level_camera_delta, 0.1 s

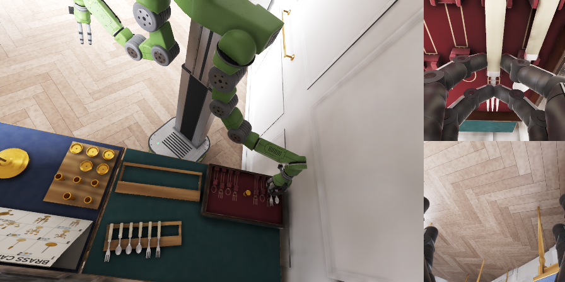R -512 839 992, -28 95 13, 33 23 -91, 126, tips 18 -74 147, 18 74 147, -18 74 147, -18 -74 147. L 573 1009 220, -5 94 -33, 99 0 -13, 8, tips 18 11 147, 18 -13 147, -18 -5 145, -18 5 145. Base. Camera 1100, 20 88 43, 97 -22 0

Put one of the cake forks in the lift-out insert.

R500500500500500500500 L500509500502500500492t500488495i500518492m500513493r500487493 B500500500
